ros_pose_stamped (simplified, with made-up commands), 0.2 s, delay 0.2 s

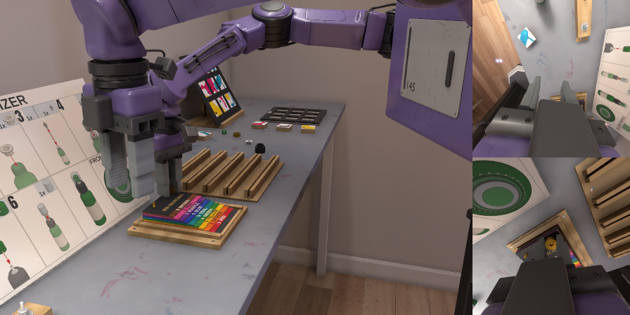R 595 -128 916, 0 1 -100, -73 -69 0, 22. L 629 201 1061, 0 0 -100, 69 -72 0, 42. Base. Camera 553 752 1273, -11 -94 -32, -99 11 -1
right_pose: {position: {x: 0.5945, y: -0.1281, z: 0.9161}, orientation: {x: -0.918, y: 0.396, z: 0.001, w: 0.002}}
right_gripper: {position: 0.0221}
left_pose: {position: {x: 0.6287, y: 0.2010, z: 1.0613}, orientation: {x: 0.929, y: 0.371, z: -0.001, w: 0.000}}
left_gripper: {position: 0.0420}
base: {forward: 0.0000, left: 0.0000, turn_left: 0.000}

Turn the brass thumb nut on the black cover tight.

right_pose: {position: {x: 0.5949, y: -0.1283, z: 0.9161}, orientation: {x: -0.699, y: 0.715, z: 0.002, w: 0.003}}
right_gripper: {position: 0.0113}
left_pose: {position: {x: 0.6289, y: 0.2012, z: 1.0614}, orientation: {x: 0.929, y: 0.371, z: -0.001, w: 0.000}}
